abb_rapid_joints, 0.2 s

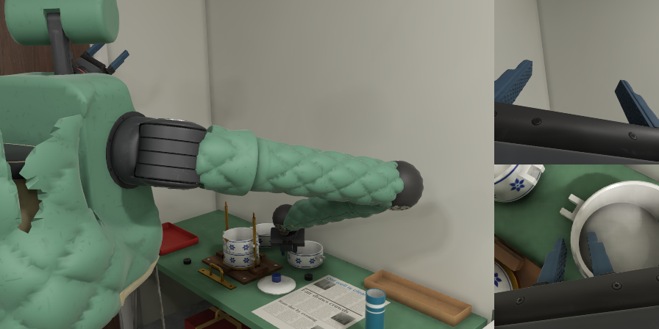R joints 72 44 -106 101 -145 43 64, 816 -170 35, 55 20 -81, 34 -94 0, 29. L joints 25 30 16 134 57 -30 156, 655 375 732, 71 -36 60, -20 -93 -32, 110. Torso joints 836. Camera -752 -838 819, 85 45 -27, 45 -89 -3
T_ROB_R: MoveAbsJ [72.1,44.3,-105.9,101.1,-145.4,43.4,64.3], vmax, fine, tool0;
T_ROB_R: g_MoveTo 28.7;
T_ROB_L: MoveAbsJ [24.6,29.5,15.7,134.1,57.0,-30.4,156.1], vmax, fine, tool0;
T_ROB_L: g_MoveTo 110.0;
Set_torso [835.9];

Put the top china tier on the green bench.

T_ROB_R: MoveAbsJ [72.1,44.4,-105.8,101.2,-145.4,43.4,64.3], vmax, fine, tool0;
T_ROB_R: g_MoveTo 32.5;
